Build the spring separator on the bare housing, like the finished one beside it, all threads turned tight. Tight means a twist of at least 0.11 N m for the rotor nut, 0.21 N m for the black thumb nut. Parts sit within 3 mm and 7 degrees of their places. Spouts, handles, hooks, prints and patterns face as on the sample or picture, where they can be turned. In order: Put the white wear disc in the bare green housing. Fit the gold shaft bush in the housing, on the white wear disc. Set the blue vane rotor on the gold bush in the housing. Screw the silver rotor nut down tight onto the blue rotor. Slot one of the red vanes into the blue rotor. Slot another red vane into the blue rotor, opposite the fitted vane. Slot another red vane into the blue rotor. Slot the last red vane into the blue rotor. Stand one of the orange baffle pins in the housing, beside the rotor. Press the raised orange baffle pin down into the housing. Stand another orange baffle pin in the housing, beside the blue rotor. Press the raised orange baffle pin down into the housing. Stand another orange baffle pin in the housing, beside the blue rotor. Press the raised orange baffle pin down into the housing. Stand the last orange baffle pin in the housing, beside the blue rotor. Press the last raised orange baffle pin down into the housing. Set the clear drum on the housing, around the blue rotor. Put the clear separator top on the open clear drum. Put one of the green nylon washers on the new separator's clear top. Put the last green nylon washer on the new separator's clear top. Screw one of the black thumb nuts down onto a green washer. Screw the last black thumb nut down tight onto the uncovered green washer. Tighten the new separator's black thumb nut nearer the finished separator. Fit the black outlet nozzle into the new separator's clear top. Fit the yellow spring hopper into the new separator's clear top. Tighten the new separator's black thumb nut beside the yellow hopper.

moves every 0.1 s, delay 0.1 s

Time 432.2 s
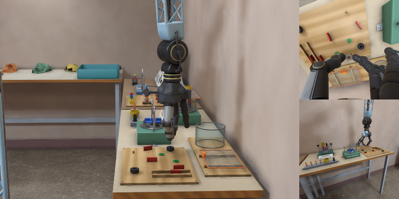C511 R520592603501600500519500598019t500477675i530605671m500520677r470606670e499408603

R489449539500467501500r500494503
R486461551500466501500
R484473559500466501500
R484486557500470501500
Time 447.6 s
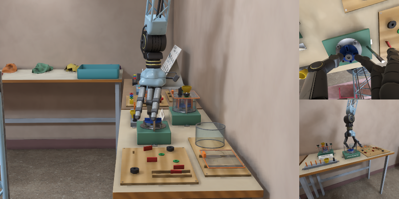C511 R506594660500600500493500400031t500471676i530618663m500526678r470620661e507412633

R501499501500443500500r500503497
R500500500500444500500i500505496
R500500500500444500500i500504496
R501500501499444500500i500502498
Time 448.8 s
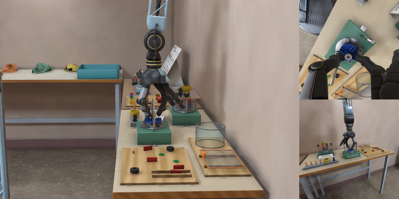C511 R506594660500600500567500574031t500472676i530625657m500526678r470624657e507408662

R500500500500444500500
R499500501500444500500
R499500500500444500500e498501514
R499500500500444500500
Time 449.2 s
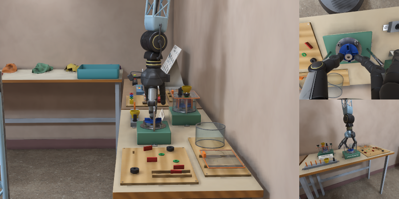C511 R505594660500600500491500600031t500472676i530625657m500526678r470624657e506409667

R499500499500444500500
R499500499500444500500e496502522
R499500500500444500500e495503525
R500500500499444500500
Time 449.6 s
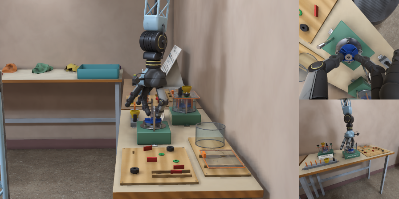C511 R505594660500600501421499561031t500472676i530625657m500526678r470624657e505409675

R500500500500444499500e490507540
R500500500500444500500
R499501499500444500500
R500502499500446500500
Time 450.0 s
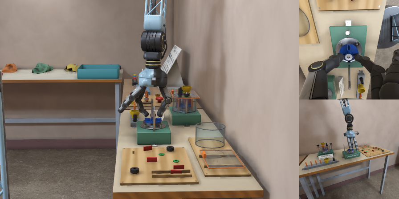C511 R505594660500600500401500483031t500472676i530625657m500526678r470624657e500413692

R500501500500457499500
R501501500500469499500
R501500499499484499500
R500501499499495500500
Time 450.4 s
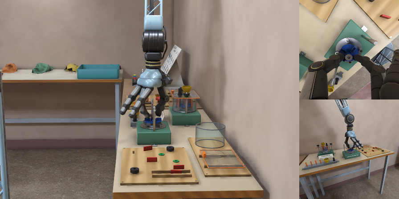C511 R505595660500600500427500432031t500472676i530625657m500526678r470624657e494420707

R500500501500500500500
R500500500
hold
Rt500502500m500499500
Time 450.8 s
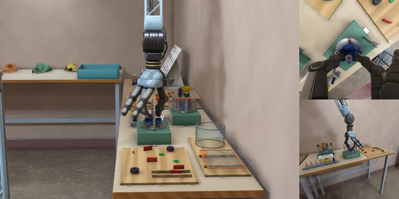C511 R505595660500600500427500431031t500472676i530625657m500526678r470624657e494420707

Rt500505500m500495500
R500500501500501500500t500505500
R500499500500502500500t500505500m500495500
R500499500500503500500t500502500m500499500
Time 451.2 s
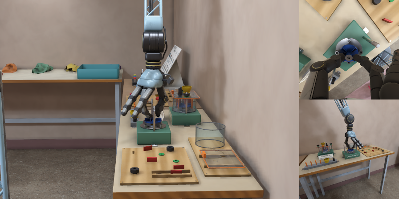C511 R505595660500600500427500432022t500476676i530625657m500521678r470624657e494419707

R500500500500504500500t500503499i500499501m500495499r500499501
R499500500500507500500t500508497i500494505m500489496r500494505
R499500500500516500500t500512495i500493506m500482493r500493506
R500500500500526500500i500492506r500492506
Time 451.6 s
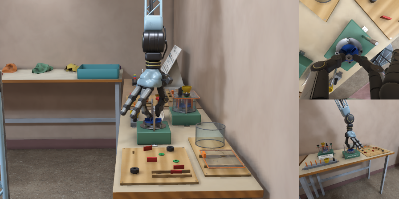C511 R505595660500600500419500442017t500478675i530620661m500518677r470620661e495418704

R500500500500540500500t500512496i500492506m500483494r500492506
R500499500500551500500i500492506r500492506e518483451
R500499500500556500500i500492505r500492505
R500500500500556500500i500492505r500492505
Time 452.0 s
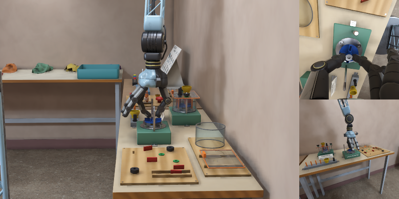C511 R505595660500600500400500506016t500479675i530610668m500518677r470610668e502412687

R500500501500556500500i500492505r500492505
R500500501500557500500i500492505r500492505
R500500500501557500500i500492504r500492504
R500499500501557500500r500493503
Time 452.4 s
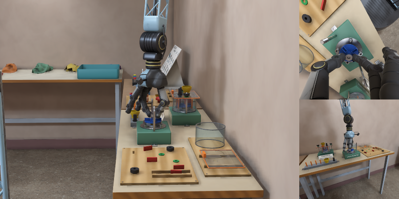C511 R505595660500600500436500577016t500478675i530600674m500518677r470600674e505410673

R500499501500556500500
R501500501500556500500i500496501r500496502
R501500500500556500500
R501499500500557500500
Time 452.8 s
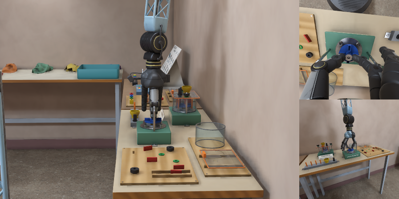C511 R505595660500600500513500599016t500478676i530595676m500518677r470595676e506409666

R501499500500557500500
R501500500500557499500
R501500500500556499500
R501499500500556500500
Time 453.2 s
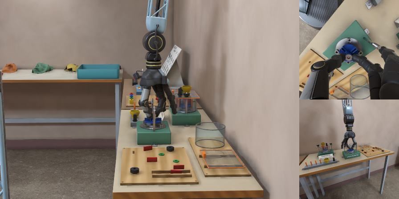C511 R506595660500600500582500557016t500478676i530595676m500517677r470594676e507409661

R501499499500556500500
R501499499500557499500
R501499499500557499500
R501499499500556499500e502501476
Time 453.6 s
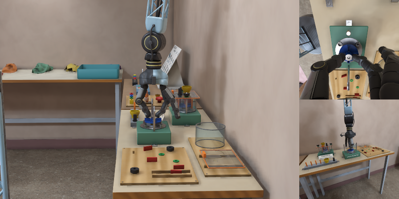C511 R506595660500600499598500478016t500478676i530595676m500517677r470594676e507409655

R501499499500556500500
R501499499500557500500
R501499499500557499500
R500499499500556499500
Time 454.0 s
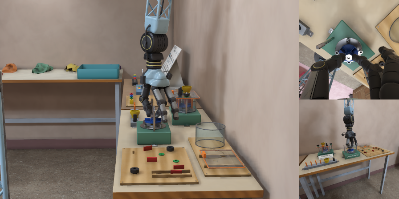C511 R506595660500600499550500414016t500478676i530595676m500517677r470594676e508410645

R500500499500556499500
R500500500500557499500m500486494
R499500500500557499500
R499500500500556500500t500512496m500487495
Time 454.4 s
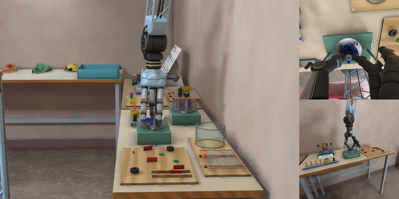C511 R506595660500600499471499404016t500478676i530595675m500517677r470595676e507415624

R499500501501554500500t500511496
R500500501500553499500t500512496i500499501
R500499501500551499500t500511496
R500500501500550499500
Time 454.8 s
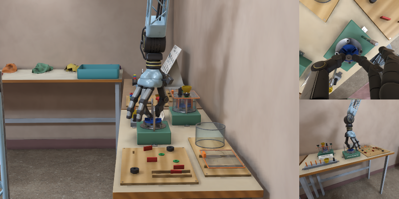C511 R506594660500600500412499452016t500478676i530595676m500518678r470595676e502423605

R500500501500539499500e489519469
R500500500500520499500
hold
hold
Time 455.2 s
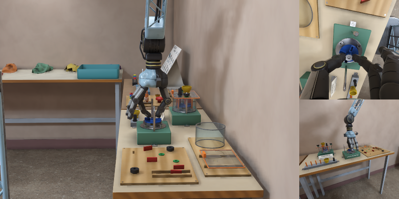C511 R506595660500600500401500486016t500479676i530594676m500518678r470594676e499428596

hold
R500499500500497500500t500507497m500490496
R500499500500495500500t500502499m500497499
R500499500500488500500t500499500m500501500
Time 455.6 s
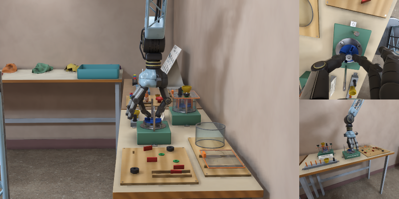C511 R506594660500600500402500482017t500478676i530594676m500519678r470594676e500428597

R500499499500480500500
R500499499500467500500t500499500
R500499500500457501500t500499500m500501500e510481532
R500499500500450501500t500497500m500503500
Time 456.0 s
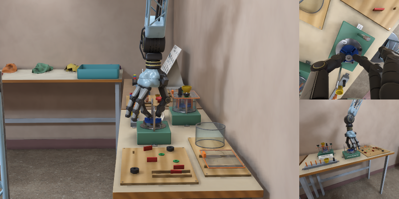C511 R506594660500600500418500442021t500476676i530594676m500520678r470594676e503422606

R500499500500448501500t500495500i500510495m500506500r500510495
R500499500500447500500i500517491m500505500r500517491
R501499500500446500500t500498500i500517490m500503500r500520488
R501500499500445501500i500516489r500516489
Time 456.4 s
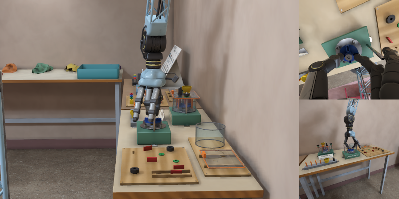C511 R506594660501600500481500402030t500472676i530609669m500526678r470610668e507414625

R501500500500445501500i500513491r500513490
R501499501500446500500i500510493r500509493
R500499500500446500500i500506495r500506495
R500500499499445500500
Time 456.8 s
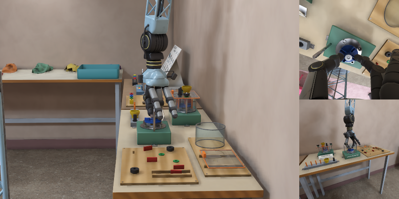C511 R506594660500600501557500418031t500472676i530623658m500526678r470623658e508410643

R500500500499445500500i500502498
R500500501500446501500i500504496
R500500501500446501500i500504496
R500500501500446500500
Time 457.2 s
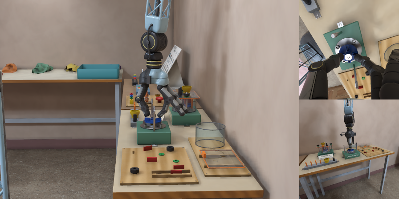C511 R506594660500600500599500485031t500472676i530622659m500526678r470624657e508409654

R500500501500446500500i500504496
R500500501500446500500
R500500500500445500500
R499500500500445500500
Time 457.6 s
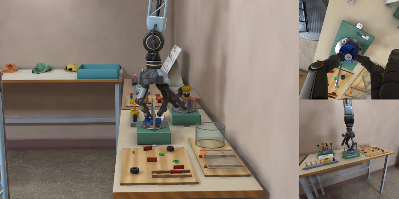C511 R506594660500600500580500560031t500472676i530622660m500526678r470624657e507409659

R499500501500446500500
R499500501500446500500
R499500501500446500500
R499500500500446500500
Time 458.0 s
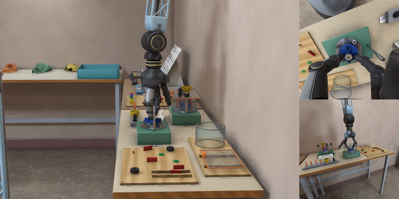C511 R505594661500600500513500599031t500472676i530622660m500526678r470624657e506409665

R499499500500446500500e498500512
R500500500500445500500
R500500499500445500500
R499500499500446500500
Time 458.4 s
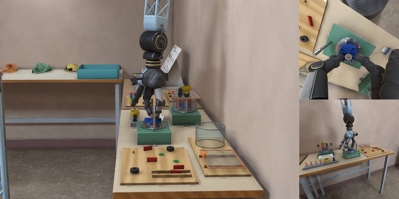C511 R505594660500600500438500578030t500472676i530622660m500526678r470624657e506409671

R499500500500446500500
R499500500500446500500
R500501499500446500500e490508539
R500501499500446500500e487512545
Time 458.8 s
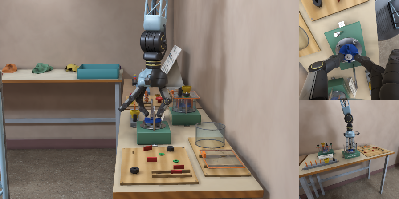C511 R505594660500600501401500511030t500472676i530622660m500526678r470624657e503411683

R500501500500446500500e484515550
R500501500500454499500
R500501500500465499500e486514536
R500501500499480499500
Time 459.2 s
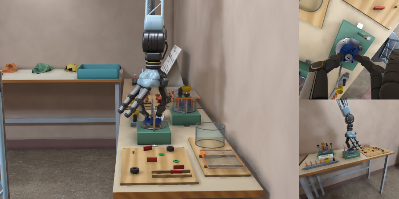C511 R505595660500600501416500446030t500472676i530622660m500526678r470624657e497417701

R501500499499492500500
hold
R500500500
Rt500501500i500503497m500499500
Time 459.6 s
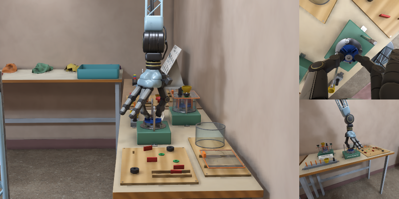C511 R505595660500600500420500440030t500472676i530622660m500526678r470624657e496418703

Rt500505500m500496500
R500500500500501500500m500495500
R500500500500502500500t500505500m500495500
R500500500500502500500t500501500m500499500
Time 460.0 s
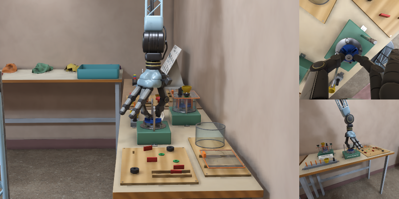C511 R505595660500600500419500442022t500476676i530621660m500521678r470624657e496418703

R499500500500504500500t500504499i500502498m500495498r500498502
R499500500500506500500t500508497i500499501m500488495r500493506
R500500499500513500500t500512495i500495504m500482493r500493506
R500500499500522500500t500512495i500493505m500485494r500492506
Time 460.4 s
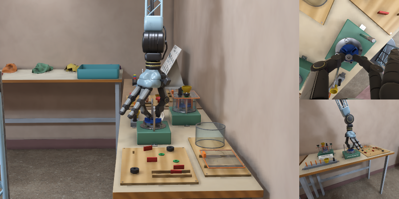C511 R505595660500600500413500450017t500477676i530618663m500518677r470619662e497417700

R500500500500535500500t500513495i500492506m500484494r500492506
R500500500500548500500i500492505r500492506e516486455
R500499499500555500500t500512496i500492505r500492505
R500499499500557500500i500493504r500492505
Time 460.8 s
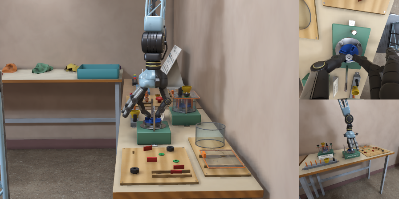C511 R505595660500600500401500510016t500478675i530608670m500518677r470610669e502412685

R500500500500557499500i500493504r500492505
R500500501500556500500i500493504r500492505
R500499501500556500500
R500500501501556500500i500496502
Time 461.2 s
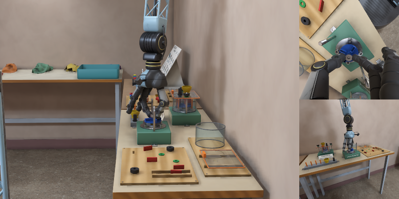C511 R505595660500600500440500580016t500478675i530600674m500518677r470600674e505410672

R500500501500556499500
R501499500500556500500
R501500500500556500500t500513495i500498501
R501500500501556500500
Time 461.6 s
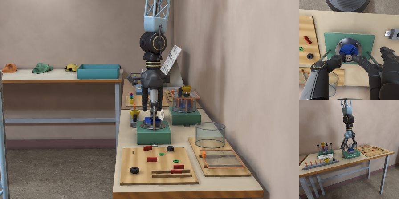C511 R505595660500600500517500599016t500478676i530598675m500517677r470600675e506410666

R501499500500556500500
R503500499500557500500
R502499499500556500500
R501499499500556499500
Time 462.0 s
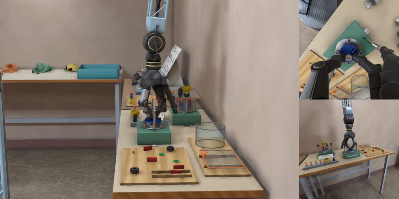C511 R505595660500600500584500555016t500478676i530597676m500517677r470600675e507409661

R501499499500556499500
R501499498500556500500e502500478
R501499498500556500500
R501499498500559499500
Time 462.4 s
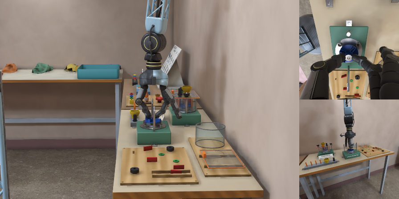C511 R506595660500600500598500478016t500478676i530597676m500517677r470599675e508410654

R500499498500558499500e501501476
R500499498500556500500
R500499499500556500500
R500499499500556499500
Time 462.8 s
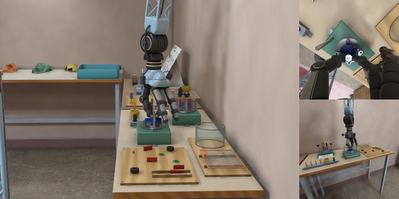C511 R506595660499600500549500413016t500478676i530597676m500517677r470600675e508411645

R499499499500556499500t500512496i500499500m500487495
R498500500500556499500m500488495
R499499500500555499500i500499500m500487495
R499500500500554500500t500513495i500499500
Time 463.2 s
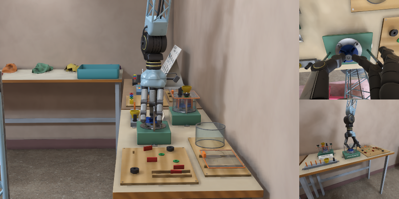C511 R506595660500600500471500404016t500478676i530597675m500517677r470600675e507415623

R499500501500540500500
R500500500500519499500
hold
R499499500500500500500
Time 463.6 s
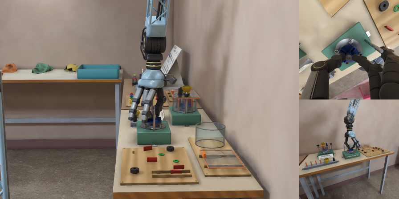C511 R506595660500600500439500421016t500478676i530595676m500517677r470600675e505419613

hold
hold
hold
R499499500500498500500t500506498m500493498
R499499501500495500500t500499500m500500501
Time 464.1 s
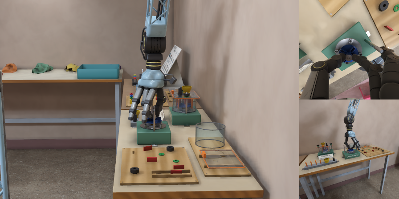C511 R506595660500600500439500421016t500478676i530595676m500517677r470600675e505419614

R499499501501488500500m500501500
R500499500501481500500e502494512
R501499500500472500500t500499500m500500499
R500499500500465500500t500499500m500501500
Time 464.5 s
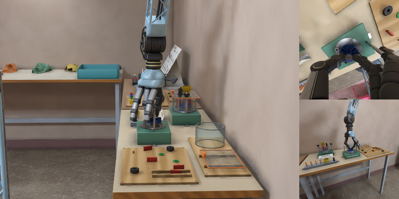C511 R506595660500600500456500410020t500476676i530595676m500519678r470600675e506416619

R501499500500461500500t500496500m500504500
R501501500500461500500t500496499m500504499
R501501500500466500500t500497499i500501500r500502499
R499501501499472501500i500505498m500502500r500505497
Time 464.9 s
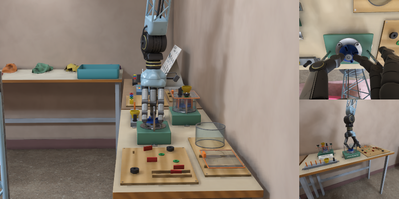C511 R506595660500600501509501400026t500473676i530595676m500523677r470600675e508412633

R500500501499484500500t500499500
R500500501499494500500i500515491m500501501r500513492
Ri500515491r500512492
Rr500511492
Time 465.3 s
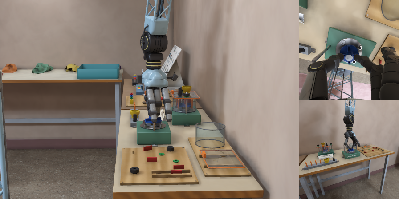C511 R506595660500600500529500404029t500472675i530606670m500524677r470610669e508411639

Rt500502500i500515489m500496499r500512490
R499500500500501500500t500509498i500506495m500486496r500504497
Rt500516495i500496503m500476491r500495503
R499500499500502500500t500518493m500474489r500492506
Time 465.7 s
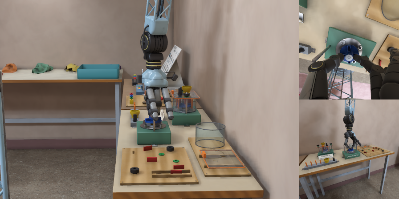C511 R506595660500600500528500404018t500476675i530619662m500518676r470620661e508411638

R499500501500503500500t500518493i500492506m500476489r500492506
R499500501500504500500t500517494i500492505r500492505
R499500500500507500500i500492505m500476489r500492505
R499500500500516500500i500492505r500492505
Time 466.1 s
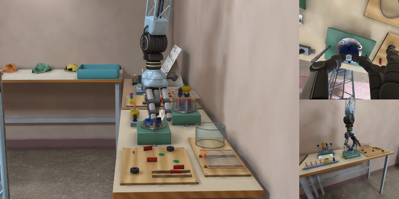C511 R505595660500600500524500403015t500478674i530608669m500517676r470609669e508412637

R499500500500526500500i500492505r500492505e498507472
R499500500500538500500i500493504r500492505
R500501501500548500500
R500501501499553500500
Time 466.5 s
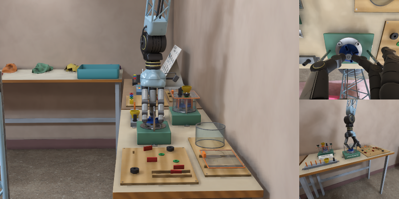C511 R505595660500600501481501402015t500478675i530600675m500516676r470600675e506416621

R499500502499554500500
R499500501499554499500i500496502r500500499e488525451
R500500501500552499500
R500500501500550499500r500499500
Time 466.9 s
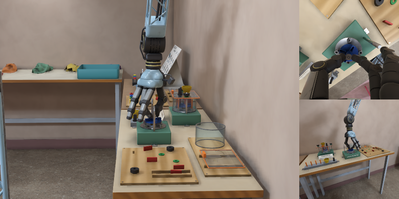C511 R505595660500600500418500443015t500478675i530598675m500516676r470597675e502425602

R499500501500549500500i500498500r500497501
R500500501500545500500e487524468
R499500501500539499500
R499500501500531499500
